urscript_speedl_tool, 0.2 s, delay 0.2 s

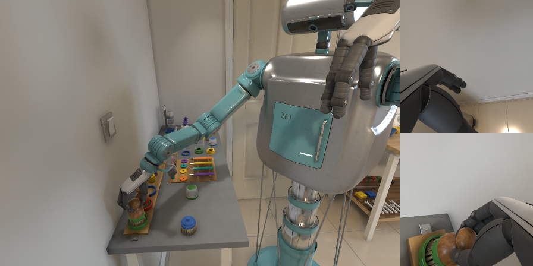R -249 483 564, -13 99 2, -81 -9 -58, 19, tips 15 28 124, 24 61 125, 6 62 125. L 222 78 306, 0 100 0, 82 0 57, 96, tips 15 12 123, 21 -106 124, 4 -106 125. Base. Camera 570, -2 37 93, 100 5 0

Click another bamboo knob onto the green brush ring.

speedl(in_tool([-0.003, 0.008, -0.036, 0.00, 0.00, 0.00]), a=5) # right
rq_move(244) # right
set_thumb([0.000, 0.010, -0.005]) # right
set_index([0.000, 0.000, 0.000]) # right
set_middle([0.000, -0.004, -0.005]) # right
speedl(in_tool([0.000, 0.000, 0.000, 0.00, 0.00, 0.00]), a=5) # left
rq_move(0) # left
set_thumb([0.000, 0.000, 0.000]) # left
set_index([0.000, 0.000, 0.000]) # left
set_middle([0.000, 0.000, 0.000]) # left
set_base([0.000, 0.000, 0.00])
